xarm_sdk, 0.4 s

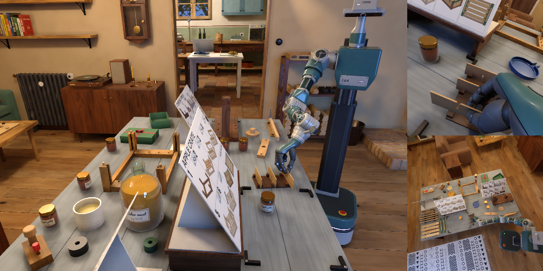R 734 -194 56, 33 18 -93, 49 -87 0, 0, tips 15 40 124, 24 53 125, 6 53 125, -10 40 63, -21 39 57. Base. Camera 1781 -63 656, -82 -41 -40, -44 90 -1
arm.set_servo_cartesian([734.4, -194.2, 56.4, 179.8, -21.9, 29.1])
arm.set_gripper_position(0)
arm.move_thumb(14.9, 39.6, 123.8)
arm.move_index(23.6, 52.9, 125.4)
arm.move_middle(5.7, 53.1, 124.6)
arm.move_ring(-9.6, 39.8, 63.0)
arm.move_little(-20.9, 39.1, 56.8)
base.move(0.0, 0.0, 0.0)

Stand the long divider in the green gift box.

arm.set_servo_cartesian([727.3, -200.9, 136.5, 179.6, -22.1, 29.2])
arm.move_thumb(16.2, 52.6, 119.1)
arm.move_index(21.5, 44.7, 122.5)
arm.move_middle(5.4, 48.0, 121.9)
arm.move_ring(-9.5, 39.8, 59.0)
arm.move_little(-20.9, 39.8, 53.3)
